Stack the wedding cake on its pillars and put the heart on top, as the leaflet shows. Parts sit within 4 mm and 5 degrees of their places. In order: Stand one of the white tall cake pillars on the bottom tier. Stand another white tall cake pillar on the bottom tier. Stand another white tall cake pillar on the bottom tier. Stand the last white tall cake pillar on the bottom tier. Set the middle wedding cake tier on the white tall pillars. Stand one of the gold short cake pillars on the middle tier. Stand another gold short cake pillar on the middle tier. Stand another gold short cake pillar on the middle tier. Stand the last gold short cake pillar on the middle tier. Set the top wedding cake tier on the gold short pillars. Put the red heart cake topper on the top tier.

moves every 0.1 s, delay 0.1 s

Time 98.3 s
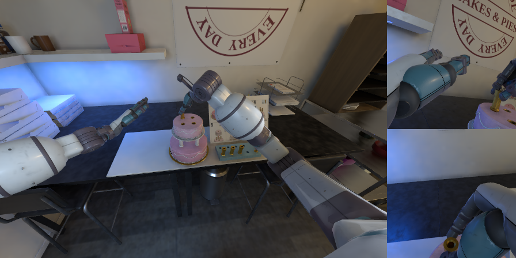C537 R487584404447584513524500597012t522534653i524577655m509556579e593605328 L444594385581548533508546412058t588391607i546319614m508307622e346564247 E482537

Rt500494500i499508499m500500505
Rt500498500i499505500m500500507
R501499500m500500507
R505491499t500498500i499504500m499500507
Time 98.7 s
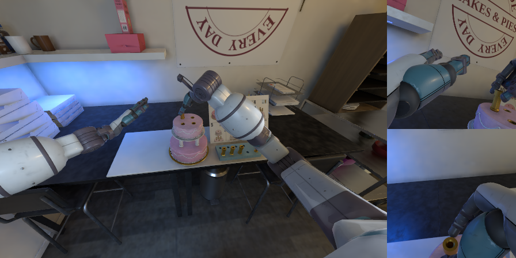C537 R487584404447584513524500597021t522529653i523585655m509555585e593605328 L444594385581548533508546412058t588391607i546319614m508307622e346564247 E482537

R511482497t500499500i500502500m499499506
R524481493t500495500i499505500
R536487489t500497500m500500502e532492490
R546494485m500500502e542494482
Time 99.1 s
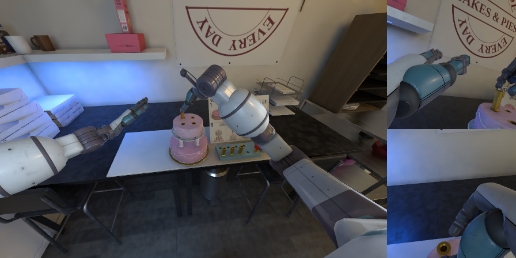C537 R492578402447584513524500597023t522528653i523588655m508554591e597603328 L444594385581548533508546412058t588391607i546319614m508307622e346563247 E482537

R551497483e547495476
R552499483m500500501e549495472
R552499483
R551503483499501500500
